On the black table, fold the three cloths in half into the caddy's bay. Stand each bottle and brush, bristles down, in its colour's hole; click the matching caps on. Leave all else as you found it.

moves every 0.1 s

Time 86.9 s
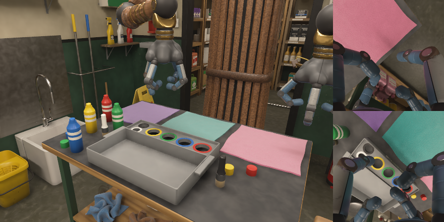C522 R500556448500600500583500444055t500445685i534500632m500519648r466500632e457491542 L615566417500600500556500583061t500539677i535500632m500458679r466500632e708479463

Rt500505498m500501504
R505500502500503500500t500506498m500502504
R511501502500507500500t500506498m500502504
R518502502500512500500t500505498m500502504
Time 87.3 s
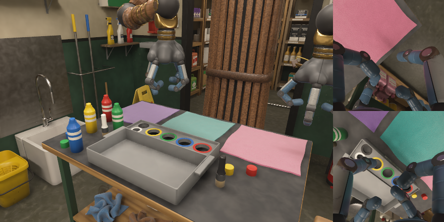C522 R503556448500600500580500440050t500451683i534500632m500521653r466500632e458492542 L615566417500600500556500583061t500539677i535500632m500458679r466500632e708479463

R523502502500515500500t500505498m500502504
R525503502500517500500t500504497m500502504
R525504502499517500500t500504497m500502504
R525504502499517500500t500504497m500502504
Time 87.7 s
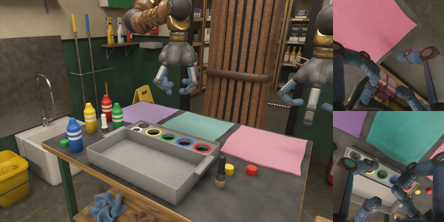C522 R513558448500600500563500422046t500457679i534500632m500523658r466500632e466498541 L615566417500600500556500583061t500539677i535500632m500458679r466500632e708479463

R525503502500517500500t500504497m500502504
R526503502500517500500m500502504
R525503502500517500500m500503504
R525503502500517500500m500503504e518509495
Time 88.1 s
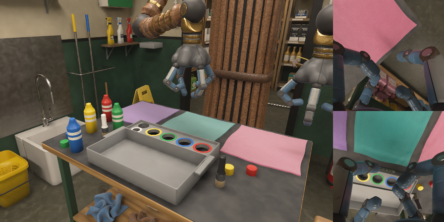C522 R525560449500600501540500408045t500461676i534500632m500526663r466500632e476504539 L615566417500600500556500583061t500539677i535500632m500458679r466500632e708479463

R525503502499516500500t500500501m500503504
R525504502499516500500m500503504
R526504503500517500500m500503503
R525503503500517500500m500503503
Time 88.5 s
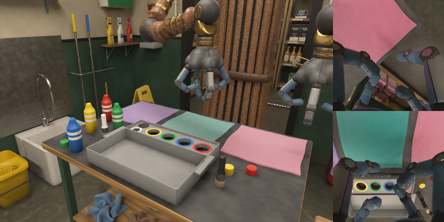C522 R536561449500600500515500401049t500461677i534500632m500530668r466500632e485508538 L615566417500600500556500583061t500539677i535500632m500458679r466500632e707479463

R525503502499517500500m500503503
R525503502499517500500m500503503
R526503502500516500500m500503503
R525503502500516500500m500503503
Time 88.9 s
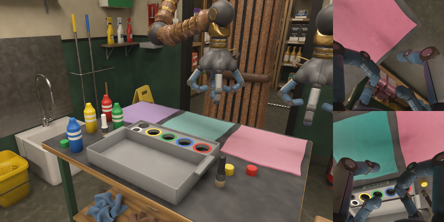C522 R547563449500600500489500401053t500461677i534500632m500534672r466500632e494512537 L615566417500600500556500583061t500539677i535500632m500458679r466500632e707479463

R525504502499517500500m500503503e517504494
R525503502499517500500m500504503
R525503502499517500500m500504503
R525503502499517500500m500504503
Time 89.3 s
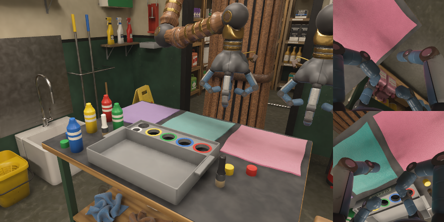C522 R558565449500600500464500407057t500461677i534500632m500538676r466500632e502514535 L615566417500600500556500583061t500539677i535500632m500458679r466500632e707480463

R524503502500516500500m500504503
R520502502500513499500
R515502502499510499500
R508501502499505500500
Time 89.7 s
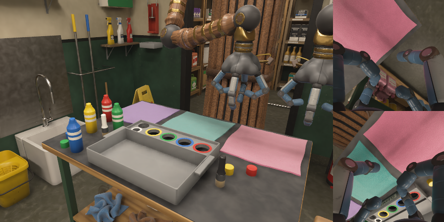C522 R567566450500600500445500417061t500461677i534500632m500542679r466500632e508515534 L615566417500600500556500583061t500539677i535500632m500458679r466500632e707480462

hold
hold
hold
hold
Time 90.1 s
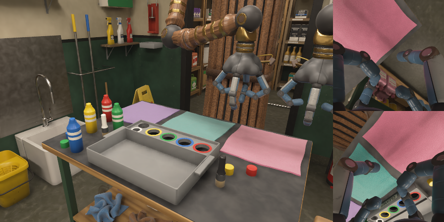C522 R568566450500600500444500417061t500461677i534500632m500542679r466500632e509515534 L615566417500600500556500583061t500539677i535500632m500458679r466500632e707480462

R500503502e498502497 L500503502e500502498
R500511502e498510497 L500511502e500510498
R499519501e499518498 L500519501e499519499
R499524501e500521499 L499524501e499523500
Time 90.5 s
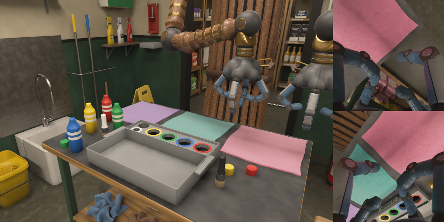C522 R568571450500600500444500417061t500461677i534500632m500542679r466500632e508519534 L615572417500600500556500583061t500539677i535500632m500458679r466500632e707484462

R499525501e501521500 L499525501e499523500
R500522501e500520499 L500521501e499521499
R500519502e500520498 L500519502e500520499
R500517502e499519498 L500517502e500520499
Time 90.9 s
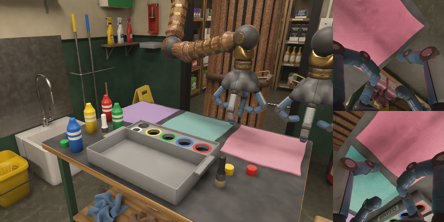C522 R568582450500600500444500417061t500461677i534500632m500542679r466500632e509529534 L615582417500600500556500583061t500539677i535500632m500458679r466500632e707493462

R500512501e499517496 L500512501e501518499
Re499509496 L500504501e501509498
hold
hold
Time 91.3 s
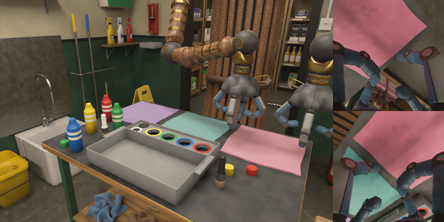C522 R568585450500600500444500417061t500461677i534500632m500542679r466500632e508534533 L615585417500600500556500583061t500539677i535500632m500458679r466500632e708498462

hold
hold
R500505501499500499500 L499504502501499502500
R500510501498500497500 L498509502502499503500
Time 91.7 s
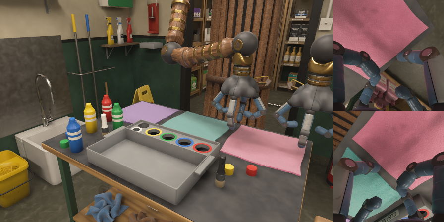C522 R568587450501600499444500417061t500461677i534500632m500542679r466500632e508534534 L615587418498600501556500583061t500539677i535500632m500458679r466500632e708498463

R501515501497500495500 L498515503503500504500
R502518500496500494500 L498519504503500505500e502497500
R502519500496500495500 L499519504503500505500e503490493
R501516501497500496500 L499515503503500504500e502494495
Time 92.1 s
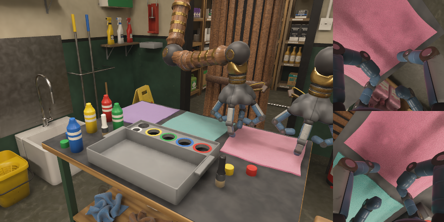C522 R569594449509599495444500417061t500461677i534500632m500542679r466500632e510537541 L614595419492599506556500583061t500539677i535500632m500458679r466500632e708497463

R500513501498500498500 L499512502502500503500e499501500
R500509501 L500509502
R500506501 L500506502
R500504502 L499504501
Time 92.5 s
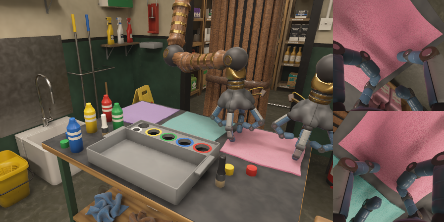C522 R569598449510599493444500417061t500461677i534500632m500542679r466500632e511538544 L614599419490599507556500583061t500539677i535500632m500458679r466500632e708498463

hold
R499500501 L500500501
hold
hold
Lt500491501m500506501
